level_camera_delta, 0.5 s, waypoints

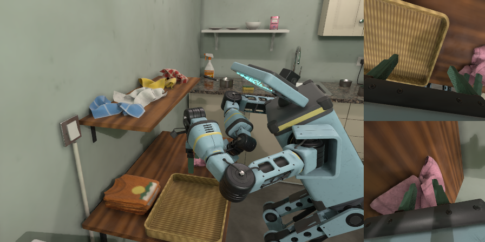R 148 639 1091, -63 65 42, -53 -76 37, 35. L 47 554 916, 0 100 0, 25 0 97, 110. Base. Camera 1491, 0 37 93, 100 1 0

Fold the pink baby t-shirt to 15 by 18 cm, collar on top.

R484490510500500501500 L500499500500500500500
